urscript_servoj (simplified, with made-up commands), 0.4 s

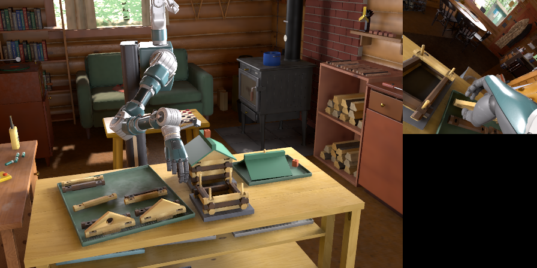R joints -42 33 78 100 34 -77 28, 86 -724 131, 0 -2 -100, 17 -98 2, 27, tips 15 26 124, 24 68 126, 6 68 125, -10 40 66, -21 39 60. Torso joints 730. Base. Camera 9 -2160 810, 10 94 -34, 99 -11 -2
servoj([-0.7383, 0.5773, 1.3688, 1.7377, 0.5860, -1.3497, 0.4883])
rq_move(183)
set_thumb([0.015, 0.026, 0.124])
set_index([0.024, 0.068, 0.126])
set_middle([0.006, 0.068, 0.125])
set_ring([-0.010, 0.040, 0.066])
set_little([-0.021, 0.039, 0.060])
set_torso([0.730])
set_base([0.000, 0.000, 0.0000])

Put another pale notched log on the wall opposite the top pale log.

servoj([-0.8355, 0.3386, 1.5097, 1.8423, 0.7066, -1.2831, 0.3246])
set_thumb([0.015, 0.027, 0.124])
set_torso([0.731])
set_base([0.000, 0.000, 0.0001])
